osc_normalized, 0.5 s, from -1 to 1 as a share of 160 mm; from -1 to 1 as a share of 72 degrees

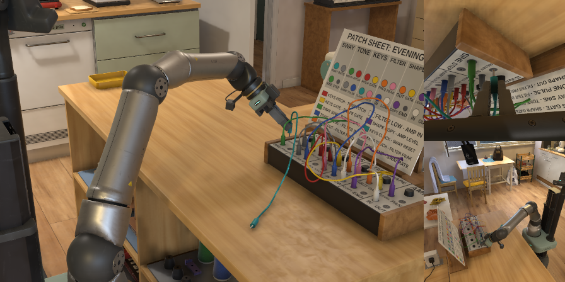R 665 203 108, 52 -48 -71, 68 73 0, 10. Base. Camera -234 -982 677, 45 80 -39, 87 -49 0

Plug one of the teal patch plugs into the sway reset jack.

[0.080, -0.071, -0.020, 0.000, 0.000, 0.000, 1.00, 0.000, 0.000, 0.000]
